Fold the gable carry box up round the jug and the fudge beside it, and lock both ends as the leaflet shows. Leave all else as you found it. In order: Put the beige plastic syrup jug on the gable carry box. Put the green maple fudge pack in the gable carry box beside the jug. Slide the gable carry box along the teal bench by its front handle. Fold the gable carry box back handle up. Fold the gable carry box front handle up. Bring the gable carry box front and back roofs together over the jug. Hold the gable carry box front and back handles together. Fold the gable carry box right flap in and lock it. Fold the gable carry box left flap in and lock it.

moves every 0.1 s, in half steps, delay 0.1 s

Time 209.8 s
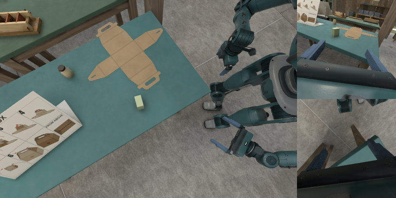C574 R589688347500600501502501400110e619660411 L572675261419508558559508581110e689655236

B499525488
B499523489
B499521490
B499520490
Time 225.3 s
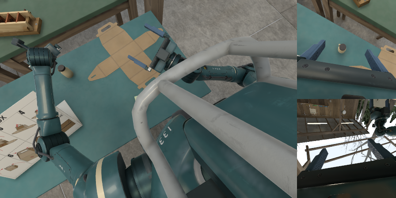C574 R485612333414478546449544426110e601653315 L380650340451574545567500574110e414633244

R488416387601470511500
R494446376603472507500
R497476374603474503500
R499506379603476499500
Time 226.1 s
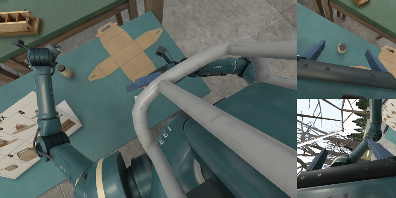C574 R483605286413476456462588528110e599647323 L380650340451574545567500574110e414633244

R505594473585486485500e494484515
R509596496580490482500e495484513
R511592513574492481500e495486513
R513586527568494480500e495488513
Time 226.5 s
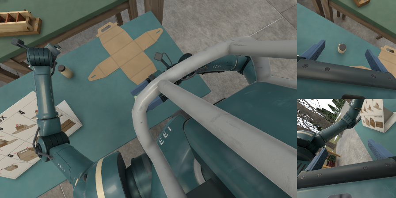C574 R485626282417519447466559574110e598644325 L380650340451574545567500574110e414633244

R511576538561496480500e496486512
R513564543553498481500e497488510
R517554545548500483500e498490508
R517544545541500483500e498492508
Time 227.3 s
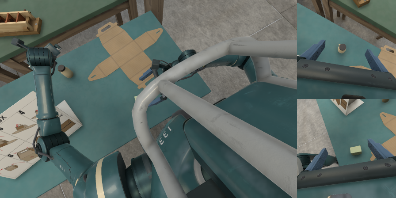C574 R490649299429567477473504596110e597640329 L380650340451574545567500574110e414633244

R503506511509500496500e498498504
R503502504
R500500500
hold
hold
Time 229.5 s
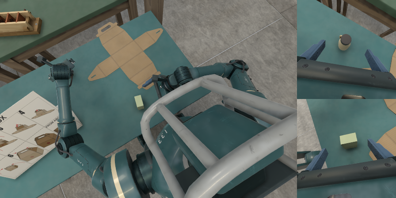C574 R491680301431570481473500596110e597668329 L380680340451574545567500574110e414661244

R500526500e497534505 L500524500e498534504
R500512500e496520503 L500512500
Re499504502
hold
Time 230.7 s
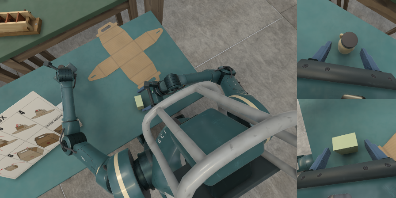C574 R482695300431570481474501596094e589680327 L375695344451575545567500574079e414667246

R472530492500500500497 L480532516502500501495
R474526493 L482530517e507494517
R478522495 L485524515e500486516
R488514496 L491514509e500490509
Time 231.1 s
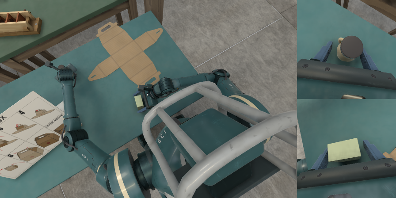C574 R475701298431570480473501596088e584684325 L370702347450574545567500574074e415666250

hold
hold
R500500500499500502460 L503500499500500500460
R499500502499500502460 L501500498500500500460
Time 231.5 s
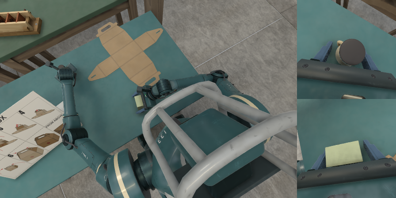C574 R474703298431570480473501596088e583684324 L369704349450574545567500574074e415665251

R501500503500500500460 L500500500500500500460
R500500500500500500460 L500502500500500500460
R500500500500500500460 L500500500500500500460
R500500500500500500460 L500500500500500500460
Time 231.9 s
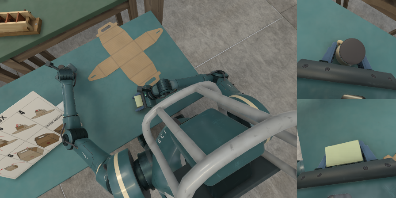C574 R474703298431569480473501596061e583684324 L369704348450574545567500574048e415665251

R500498500500500500490 L500496500500500500490
R500478500500500500490 L500478500500500500490
R501456503500502500490 L502456501500500500490
R500446516500506500500 L517444507500506500500
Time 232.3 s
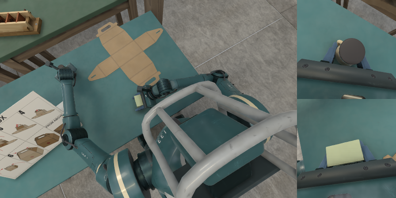C574 R474702298431569480473501596060e582684324 L369703348450574545567500574047e415665251

R498446538500512500500 L538444514500512500500
R494458570500524500500 L566456522500522500500
R495474595500534500500 L590470528500530500500
R495482606500536500500 L595482531500532500500
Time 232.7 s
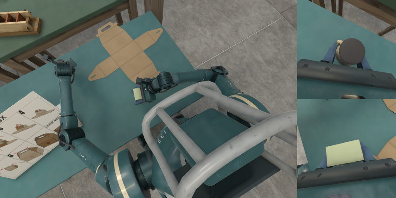C574 R473691307429569488484501599060e581680328 L378691351455574550574500567047e414662251

R496484609501538498500 L587486528500532500500
R496486609503538499500 L572490523500532500500
R494490608502538501500 L560492519500532500500
R496494609500538500500 L556496519500536500500
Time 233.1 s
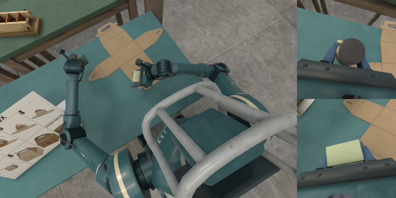C574 R472687331429570508512500599060e581677330 L396688358468574559588500547047e414663252

R497496607500536500500 L556496519500538500500
R497498607502536501500 L555498516500538500500
R497500607502538501500 L557498517501538498500
R498498606502538501500 L555500516501536498500
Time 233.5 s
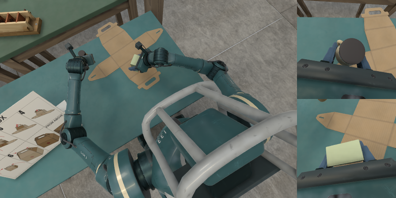C574 R471687355434570527539501592060e578674332 L409687362485574565598501521047e415663252

R500498606500538500500 L554500513500536500500
R499498599500534500500 L556500514500538500500
R499498586503530499500 L556498514500538500500
R501498566503524499500 L556498514500538500500
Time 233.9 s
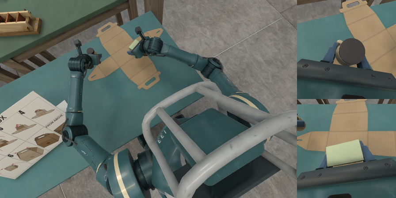C574 R471687378444570544563501578060e570671333 L421688365505574567600500493047e416662255

R499498545500516500500 L555498511500538500500
R499498522500508500500 L555500511500536500500
L555500511500536500500
L555498511500538500500
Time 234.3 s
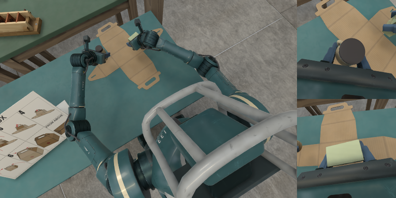C574 R471687388450570552572500569060e565669334 L433688368524574563594500465047e419662260

L553498511500538500500
L547498509500532500500
L539498507500526500500
L523498503500516500500
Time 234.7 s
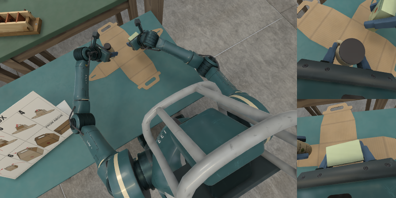C574 R471686388451570552572500569060e565669334 L445688371540574554580500441047e425660267

hold
hold
hold
hold
R490514510 L507518508
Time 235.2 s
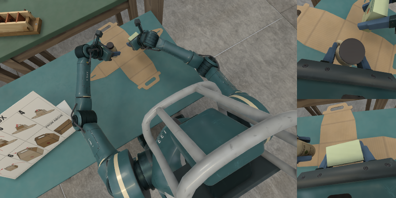C574 R471686388450570552572500569060e565669334 L448688371544574551576500435047e426659270

R478532520 L515538515
R473546522 L519552519
R474548515 L518554517
R483544507 L514546512
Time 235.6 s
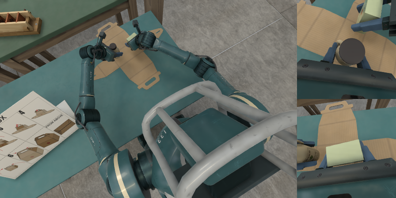C574 R467693392451570552572500569060e561669333 L450695374544574551576499435047e430661272

R491534500 L506532506
R496526498 L504524502
R499520497500500500518 L500520500500500500524
R501512498 L500512500
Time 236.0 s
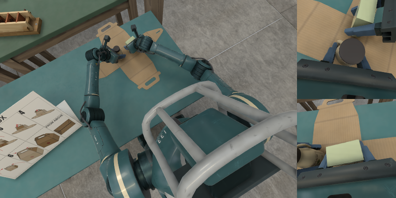C574 R464701393451570552572500569060e558671331 L452703376544574551576500435047e433663273

hold
hold
hold
hold
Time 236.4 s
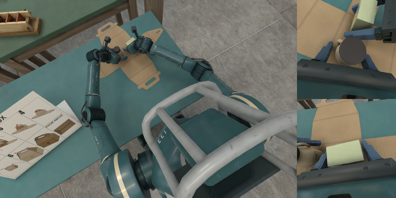C574 R464703392451570552572500569078e558671331 L452705376544574551576500435071e434664273

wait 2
R506480492 L493478492
R515458485 L486456483
R522436476 L480434478
R530426470500500500497 L478422473
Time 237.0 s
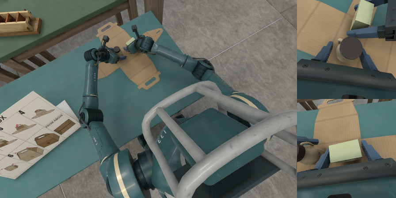C574 R466698391451570552572500569078e561671331 L451700374544574551576500435071e431663271

R543424475501496503500 L491422466501504498500
R557434483501492503496 L511434463502510496492e476496478
R576462498500484504500 L549466463504520493500
R588490513502478505494 L583496463504528488488
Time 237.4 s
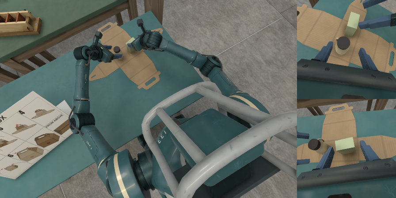C574 R475682386448568551571501571071e571669335 L449684367546573550574500433069e423660266

R595502522502474508500 L600510463505532487500
R595504522504474509494 L602514462507534488494
R597506523504474509500 L603514460507534488500
R597506523502474508495 L603514460505534487494
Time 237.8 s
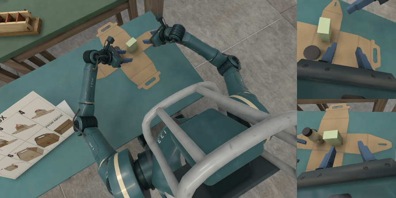C574 R495681389436564542557502582059e594669334 L469684359563567541556497418051e426666265

R597504523502476508500 L603514460505534487500
R596504520502476508494 L604516463505534487494
R596504520504474509500 L602520466505532487500
R595504522504474509494 L599526472505530487496
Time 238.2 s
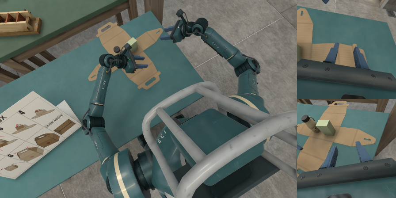C574 R517682394425559530540503592048e612666328 L493687351577558525533497406039e432673266

R595504522502474508500 L598532478506528489500
R598504521502474508495 L597536484505524491497
R598504521505474507500 L590536489502520492500
R596504520505474507495 L576536493504518493500
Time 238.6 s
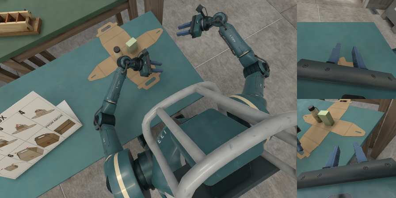C574 R539683399417553516521503598037e620665325 L515694346586551510512499401032e444678270

R587504520503476506500 L556528496503512495500
R577504517503480506500 L539518496502508496500
R557502512504484505500 L520508497
R539502507502490501500
